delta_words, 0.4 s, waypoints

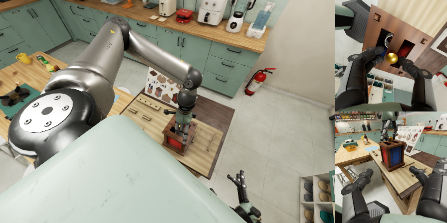R 230 639 56, -50 14 86, 87 0 50, 85, tips 0 -52 145, 23 100 131, 0 50 147, -23 100 131. L 76 623 335, 0 100 0, 19 0 98, 33, tips 0 26 145, 23 -24 146, 0 -24 146, -23 -103 129. Base. Head 42 55. Camera 854, 0 82 57, 100 0 0

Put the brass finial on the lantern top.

R down 1 open 1t500499500i500502498m500500500r500502498 L left 1 away 6 ccw 51 open 1t500500500i500500500m500500500r500501501 B501500500 E499500
